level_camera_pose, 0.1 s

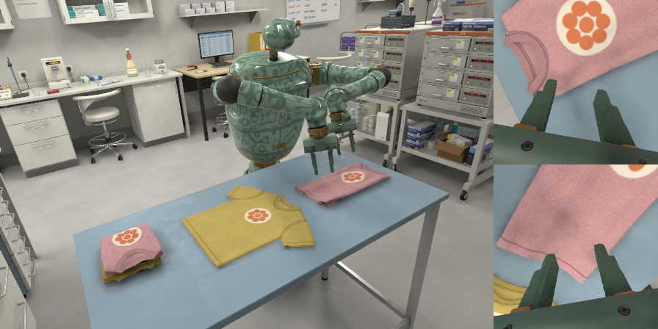R 232 520 1006, 13 97 -20, 98 -16 -14, 42. L 352 523 1165, 18 94 -29, -97 22 12, 43. Base. Camera 606, -3 43 90, 100 7 0
R558630501513597480598484486042 L588631541518594471403522512043 B500500500

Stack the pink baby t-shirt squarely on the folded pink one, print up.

R562629500510598484599490500045 L586630539516596475401516499043
